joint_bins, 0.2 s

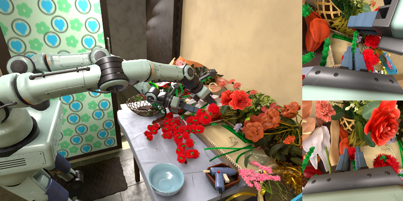R joints 4 72 31 38 105 -33 38, 742 -130 890, 73 2 -68, -4 -100 -6, 18. L joints -8 78 7 58 133 28 41, 674 -121 852, 75 -62 -23, -43 -72 54, 9. Torso joints 331. Camera 232 -707 1233, 31 85 -42, 94 -35 -1

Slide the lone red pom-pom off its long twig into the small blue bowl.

128 128 128 128 128 128 128 42 128 128 128 128 128 128 128 0 128
